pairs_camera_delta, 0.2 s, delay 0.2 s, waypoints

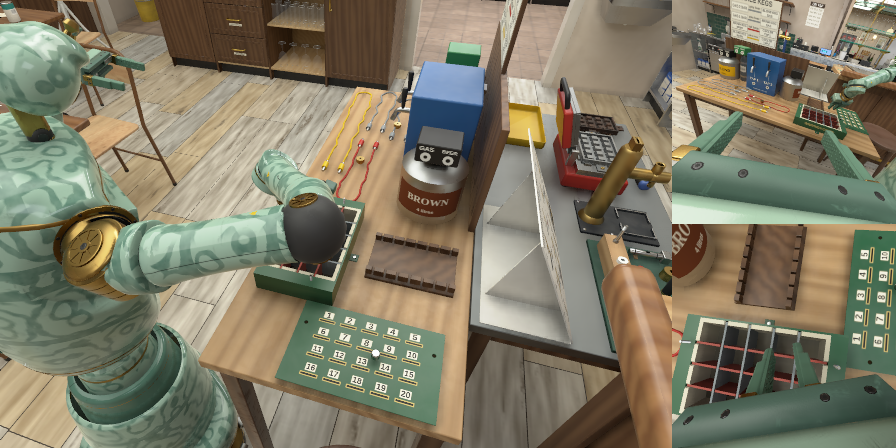R -25 28 906, 46 63 63, 7 68 -73, 26. L -545 -392 1034, 97 20 10, -7 70 -71, 110. Base. Camera 769, 0 -72 -69

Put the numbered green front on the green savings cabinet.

R: position x=+36 y=+53 z=-69 rotation rx=-1.7 ry=-22.0 rz=-16.0 | L: position x=+0 y=+0 z=+0 rotation rx=+0.0 ry=-0.1 rz=+0.0 | base forward=+0 left=+0 turn_left=+0.0
